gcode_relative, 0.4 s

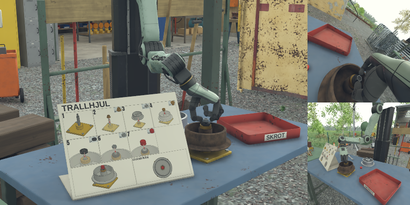R 595 102 128, 0 3 -100, 26 97 3, 12, tips 22 34 128, 23 79 130, 8 52 83, -13 51 73. Base. Camera 2029 -529 614, -93 27 -25, 28 96 0

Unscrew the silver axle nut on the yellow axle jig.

G91 G1 X-0.1 Y-1.9 Z0.2 A0.3 B0.1 C-31.0 S12.2
M100 (middle) 0.0 0.9 3.2
M100 (ring) 0.0 -2.6 5.0
